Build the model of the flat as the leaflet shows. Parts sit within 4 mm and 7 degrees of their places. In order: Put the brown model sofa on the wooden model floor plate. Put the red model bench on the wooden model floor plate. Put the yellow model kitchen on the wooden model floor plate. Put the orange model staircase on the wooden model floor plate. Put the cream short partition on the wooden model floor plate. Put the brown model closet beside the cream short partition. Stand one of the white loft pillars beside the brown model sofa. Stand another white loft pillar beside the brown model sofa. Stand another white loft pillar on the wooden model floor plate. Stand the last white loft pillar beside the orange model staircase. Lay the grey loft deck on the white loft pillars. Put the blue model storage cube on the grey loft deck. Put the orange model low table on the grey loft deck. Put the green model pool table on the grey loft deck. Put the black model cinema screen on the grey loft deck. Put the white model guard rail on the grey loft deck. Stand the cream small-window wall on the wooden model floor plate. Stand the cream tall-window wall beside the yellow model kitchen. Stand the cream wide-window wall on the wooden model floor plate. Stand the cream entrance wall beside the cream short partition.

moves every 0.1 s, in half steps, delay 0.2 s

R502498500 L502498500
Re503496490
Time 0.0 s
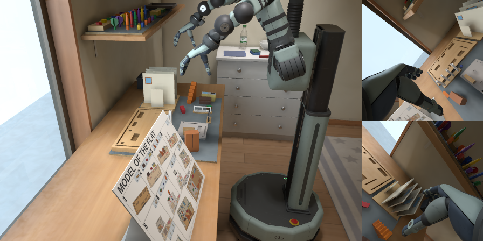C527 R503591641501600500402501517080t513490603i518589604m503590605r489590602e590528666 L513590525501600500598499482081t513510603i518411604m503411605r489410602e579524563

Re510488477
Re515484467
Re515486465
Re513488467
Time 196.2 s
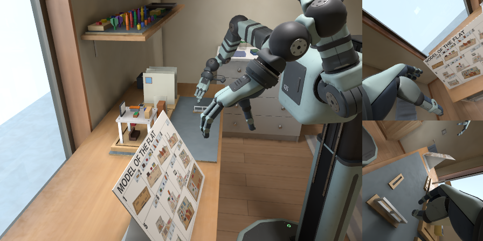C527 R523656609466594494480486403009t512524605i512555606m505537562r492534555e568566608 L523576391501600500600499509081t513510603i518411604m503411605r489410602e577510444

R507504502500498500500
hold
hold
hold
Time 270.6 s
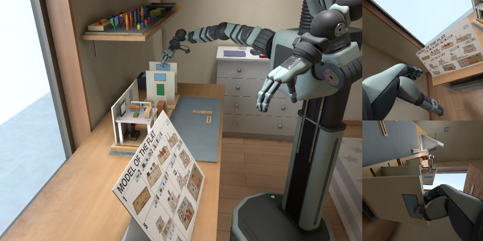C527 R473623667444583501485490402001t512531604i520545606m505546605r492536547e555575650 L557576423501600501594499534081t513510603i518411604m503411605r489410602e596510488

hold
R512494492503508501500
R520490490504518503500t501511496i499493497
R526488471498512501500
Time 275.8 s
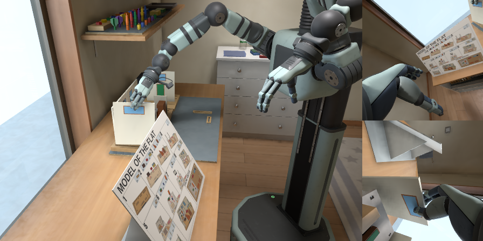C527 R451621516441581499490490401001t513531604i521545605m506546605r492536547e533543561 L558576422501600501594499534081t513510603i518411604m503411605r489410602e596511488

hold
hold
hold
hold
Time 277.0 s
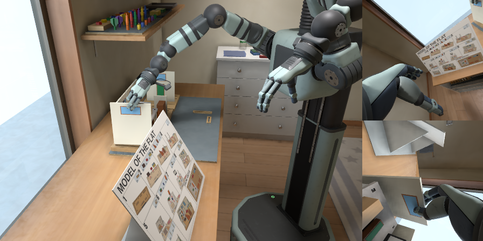C527 R450622518440580502486491401001t513531604i521545605m506546605r492536547e533543560 L558576422501600501594499534081t513510603i518411604m503411605r489410602e596511488

R504500503505510504500
R504500503504506503500
hold
hold
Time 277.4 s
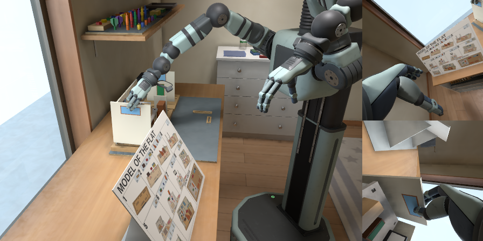C527 R450623518438578508479494402001t513531604i521545605m506546605r492536547e535542557 L558576422501600501594499534081t513510603i518411604m503411605r489410602e596511488

hold
R500500500
R500504500
R501506502
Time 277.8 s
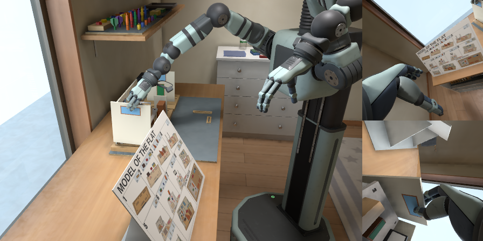C527 R450623518438578509479494402001t513531604i521545605m506546605r492536547e535543557 L558576422501600501594499534081t513510603i518411604m503411605r489410602e596511488

R499504503
hold
hold
hold
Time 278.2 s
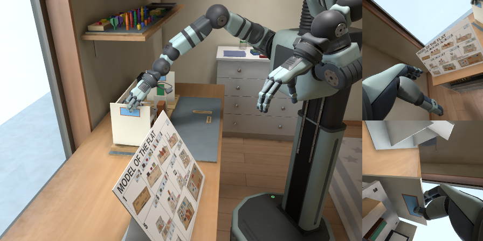C527 R449624518438578509479494402001t513531604i521545605m506546605r492536547e535544557 L558576422501600501594499534081t513510603i518411604m503411605r489410602e596511488

hold
R504498503
R503498505
hold
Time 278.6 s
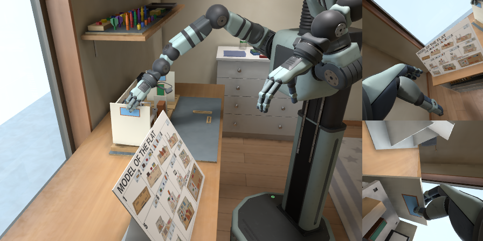C527 R449624518438578509479494402001t513531604i521545605m506546605r492536547e535544557 L558576422501600501594499534081t513510603i518411604m503411605r489410602e596511488

hold
hold
R503498501
R502500499t502512496
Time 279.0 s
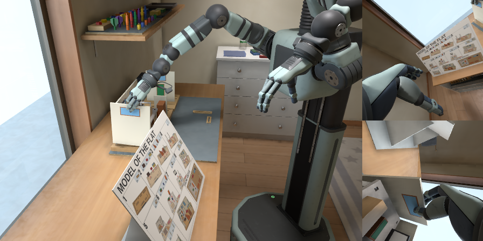C527 R449624519438578508479494402001t513531604i521545605m506546605r492536547e535544557 L558576422501600501594499534081t513510603i518411604m503411605r489410602e596511488

R502504499
R503504501
R503504501
R503506501
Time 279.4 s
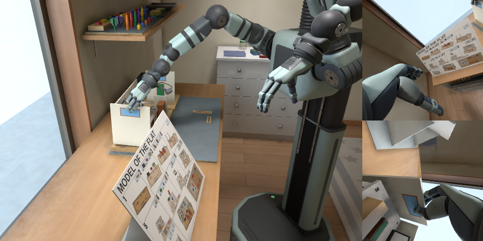C527 R449625518438578508479494402001t513531604i521545605m506546605r492536547e534544557 L558576422501600501594499534081t513510603i518411604m503411605r489410602e596511488

hold
hold
hold
R503488501
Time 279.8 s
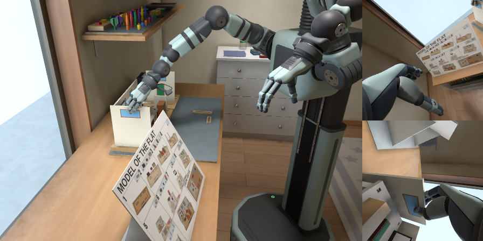C527 R449626518438578508479494402001t513531604i521545605m506547605r492536547e534545557 L558576422501600501594499534081t513510603i518411604m503411605r489410602e596511488

R503480501
R505484502499500503500
R508494503500502504500
R507498501
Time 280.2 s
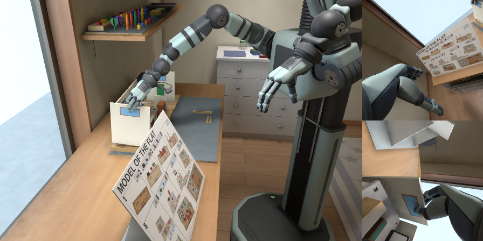C527 R449624518437577508479494402001t513531604i521545605m506547605r492536547e535543557 L558576422501600501594499534081t513510603i518411604m503411605r489410602e596511488

hold
hold
hold
R502500504
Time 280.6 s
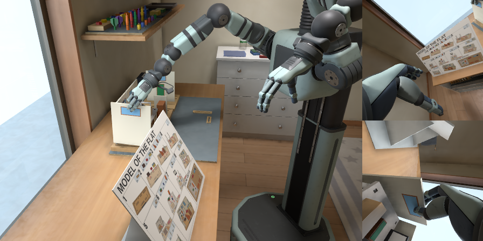C527 R450624518436577509478494403001t513531604i521545605m506547605r492536547e536543556 L558576422501600501594499534081t513510603i518411604m503411605r489410602e596511488

R502504504
R504504503
R503504501
R503504501
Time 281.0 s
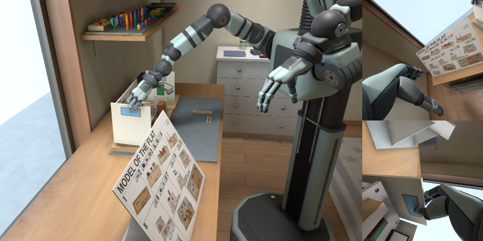C527 R450624518436577509478494403001t513531604i521545605m506547605r492536547e535543556 L558576422501600501594499534081t513510603i518411604m503411605r489410602e596511488

R503506501
hold
hold
hold
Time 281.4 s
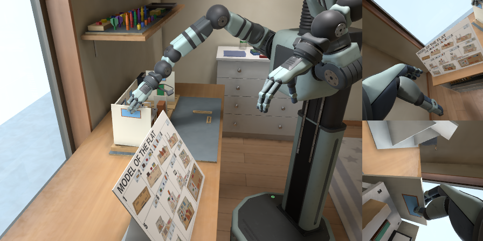C527 R450626518436577509478494403001t513531604i521545605m506547605r492536547e535544556 L558576422501600501594499534081t513510603i518411604m503411605r489410602e596511488

R503498501499500498500
R503498501500500496500
R504500503500500496500
R504500503500502496500
R503502501500502496500
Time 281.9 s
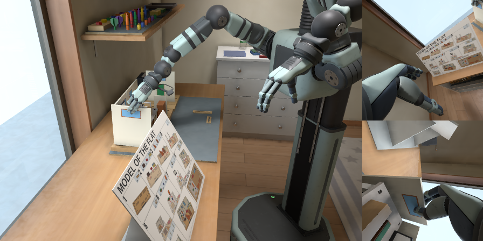C527 R450626518438578509478494403001t513531604i521545605m506547605r492536547e535544557 L558576422501600501594499534081t513510603i518411604m503411605r489410602e596511488

R503504501498500496500
R503504501497500495500
R503504501
R503502501501500497500t503512495i498494498m499494497
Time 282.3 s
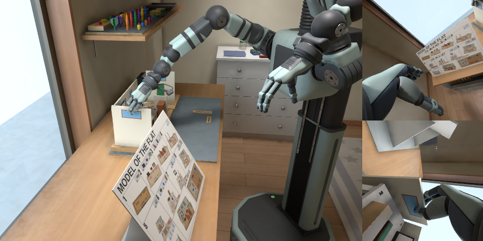C527 R450627518441580509477494403001t513531604i521545605m506547605r492536547e534545557 L558576422501600501594499534081t513510603i518411604m503411605r489410602e596511488

hold
hold
R499504503498500501500t503510496i498495498m500495498
R494508505497500504500t502508497i498496498m500496498
